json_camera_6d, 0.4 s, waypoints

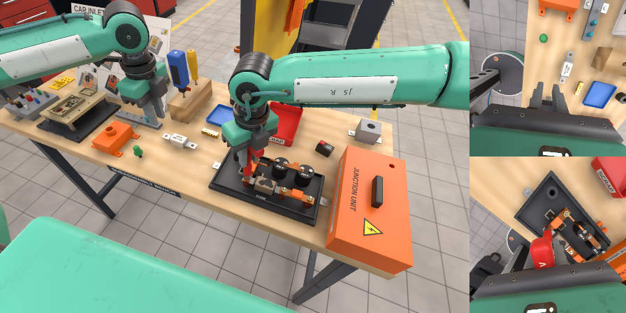R 33 5 542, 1 64 77, 85 -41 33, 21. L -195 -99 571, 0 64 77, 38 -71 59, 18. Base. Camera 546, 0 -64 -77
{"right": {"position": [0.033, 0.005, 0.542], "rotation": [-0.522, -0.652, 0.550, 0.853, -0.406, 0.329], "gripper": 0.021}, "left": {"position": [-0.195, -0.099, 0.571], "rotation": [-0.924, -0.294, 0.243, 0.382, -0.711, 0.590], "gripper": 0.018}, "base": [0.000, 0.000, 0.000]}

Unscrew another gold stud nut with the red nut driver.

{"right": {"position": [0.036, -0.010, 0.523], "rotation": [-0.387, -0.706, 0.593, 0.922, -0.299, 0.245], "gripper": 0.000}, "left": {"position": [-0.195, -0.099, 0.571], "rotation": [-0.924, -0.294, 0.243, 0.382, -0.711, 0.590], "gripper": 0.018}, "base": [0.000, 0.000, 0.000]}
